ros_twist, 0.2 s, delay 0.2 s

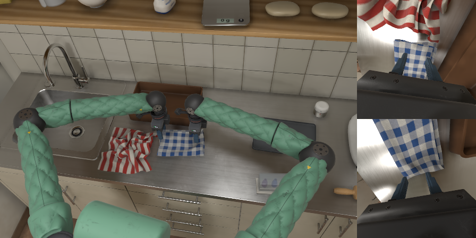R 737 -49 88, -4 0 -100, 100 1 -4, 47. L 735 117 87, -5 0 -100, 100 1 -5, 47. Base. Camera -120 -258 1351, 58 20 -79, 20 -98 -10

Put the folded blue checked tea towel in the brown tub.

right_twist: {linear: {x: -0.084, y: 0.001, z: -0.009}, angular: {x: 0.00, y: -0.18, z: 0.00}}
right_gripper: {position: 0.053}
left_twist: {linear: {x: -0.081, y: -0.009, z: -0.007}, angular: {x: 0.03, y: -0.18, z: 0.00}}
left_gripper: {position: 0.052}
cmd_vel: {linear: {x: 0.000, y: 0.000}, angular: {z: 0.00}}
